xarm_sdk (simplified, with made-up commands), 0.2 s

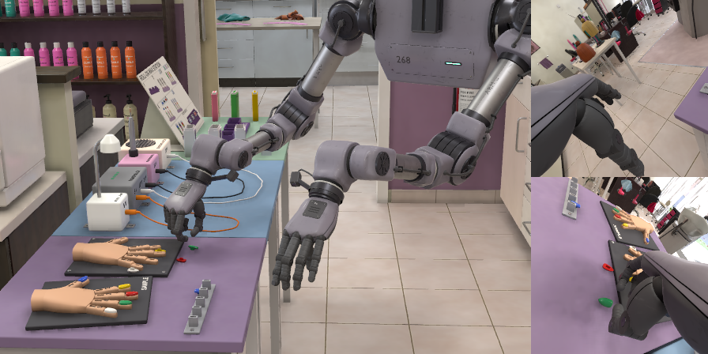R 441 -444 25, 3 0 -100, 100 -4 3, 11, tips 15 28 108, 22 64 109, 5 44 74, -11 40 66, -27 37 59. L 675 18 139, 14 -4 -99, -99 -11 -14, 96, tips 15 12 123, 26 -105 124, 5 -106 125, -16 -106 122, -40 -102 103. Base. Camera 1788 748 739, -78 -55 -30, -57 82 -2
right.set_servo_cartesian([441.4, -443.7, 25.1, 178.4, -0.3, 87.8])
right.set_gripper_position(95)
right.move_thumb(15.0, 28.2, 108.1)
right.move_index(22.5, 64.3, 109.4)
right.move_middle(5.0, 43.6, 74.2)
right.move_ring(-11.3, 40.0, 66.1)
right.move_little(-27.0, 37.5, 59.4)
left.set_servo_cartesian([675.4, 17.5, 138.9, -172.2, -3.0, -84.3])
left.set_gripper_position(850)
left.move_thumb(15.0, 12.0, 123.1)
left.move_index(25.9, -105.5, 124.4)
left.move_middle(5.0, -106.2, 125.3)
left.move_ring(-16.1, -106.3, 121.7)
left.move_little(-39.7, -102.0, 103.2)
base.move(0.0, 0.0, 0.0)

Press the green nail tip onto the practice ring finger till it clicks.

right.set_servo_cartesian([451.8, -439.3, 24.6, 172.1, -1.9, 89.0])
right.set_gripper_position(93)
right.move_thumb(15.0, 28.5, 108.0)
right.move_index(22.5, 64.2, 109.4)
right.move_middle(5.0, 43.7, 74.1)
right.move_ring(-11.5, 40.0, 65.8)
right.move_little(-27.3, 37.4, 59.5)
left.set_servo_cartesian([675.2, 17.6, 138.8, -172.2, -2.9, -84.3])
left.move_index(25.9, -105.4, 124.4)
base.move(-0.1, 0.0, 0.0)
